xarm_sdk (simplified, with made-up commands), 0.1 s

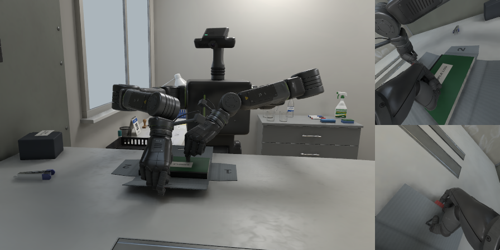R 643 -224 14, -15 2 -99, 98 -16 -15, 17, tips 17 25 106, 17 69 108, 6 43 75, -10 40 66, -22 39 60. L 444 -149 32, -4 -25 -97, -68 72 -16, 0, tips 21 -44 80, 17 -49 125, 6 -43 74, -10 -40 67, -22 -38 60. Camera 1375 -188 346, -98 3 -21, 3 100 0
right.set_servo_cartesian([643.4, -223.8, 14.3, -171.3, 0.2, 80.8])
right.set_gripper_position(149)
right.move_thumb(16.8, 24.7, 106.2)
right.move_index(17.3, 69.4, 107.6)
right.move_middle(6.5, 43.5, 74.6)
right.move_ring(-9.9, 40.3, 65.9)
right.move_little(-21.5, 39.2, 59.8)
left.set_servo_cartesian([444.2, -148.9, 32.4, -170.7, -11.6, -138.7])
left.set_gripper_position(0)
left.move_thumb(20.9, -43.9, 80.5)
left.move_index(17.0, -49.0, 124.7)
left.move_middle(6.0, -43.4, 74.5)
left.move_ring(-10.1, -40.0, 66.6)
left.move_little(-22.0, -38.3, 60.0)

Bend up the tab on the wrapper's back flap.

right.set_servo_cartesian([643.9, -224.0, 13.8, -171.7, 0.1, 80.7])
right.set_gripper_position(117)
right.move_thumb(17.8, 29.7, 106.2)
right.move_index(17.5, 68.5, 107.5)
right.move_middle(6.5, 43.6, 73.9)
right.move_ring(-10.0, 40.4, 65.8)
right.move_little(-21.4, 38.9, 59.9)
left.set_servo_cartesian([443.2, -148.8, 30.7, -170.8, -11.6, -138.7])
left.move_thumb(21.5, -43.8, 80.4)
left.move_index(17.0, -46.0, 123.7)
left.move_middle(5.7, -43.8, 74.5)
left.move_ring(-10.2, -40.1, 66.6)
left.move_little(-21.9, -38.3, 59.9)
